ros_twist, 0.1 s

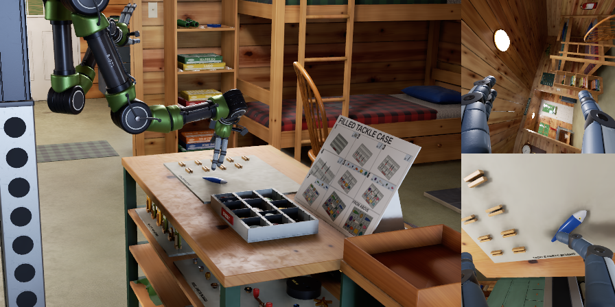R 529 -51 82, -17 21 -96, -22 -96 -17, 126, tips 0 -104 126, 12 37 147, -12 75 147. L 410 587 478, 64 71 29, 19 22 -96, 126, tips 0 75 145, 12 -74 147, -12 -74 147. Base. Camera -245 -2220 718, 35 90 -26, 94 -35 1

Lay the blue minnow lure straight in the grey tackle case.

right_twist: {linear: {x: 0.000, y: 0.001, z: -0.094}, angular: {x: 0.03, y: 0.09, z: 0.00}}
right_gripper: {position: 0.126}
right_thumb: {thumb_x: 0.000, thumb_y: 0.000, thumb_z: 0.000}
right_index: {index_x: 0.000, index_y: 0.000, index_z: 0.000}
right_middle: {middle_x: 0.000, middle_y: 0.000, middle_z: 0.000}
left_twist: {linear: {x: 0.000, y: 0.000, z: 0.000}, angular: {x: 0.00, y: 0.00, z: 0.00}}
left_gripper: {position: 0.126}
left_thumb: {thumb_x: 0.000, thumb_y: 0.000, thumb_z: 0.000}
left_index: {index_x: 0.000, index_y: 0.000, index_z: 0.000}
left_middle: {middle_x: 0.000, middle_y: 0.000, middle_z: 0.000}
cmd_vel: {linear: {x: 0.000, y: 0.000}, angular: {z: 0.00}}
